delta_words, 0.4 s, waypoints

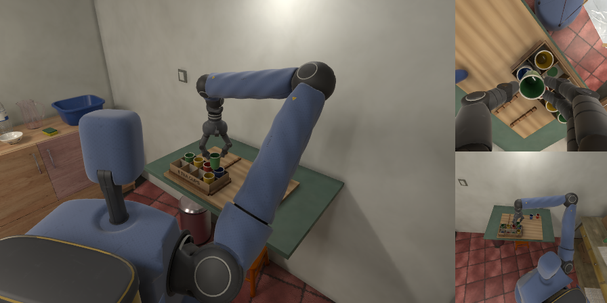R -45 619 1065, 1 100 0, -100 1 -9, 45, tips 0 -34 177, 15 33 178, -15 33 178. Camera 803, 1 49 87, 100 -2 0

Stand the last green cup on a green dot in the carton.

R left 76 down 10 near 7 tipaway 0 close 15t500511497i500491498m500491498
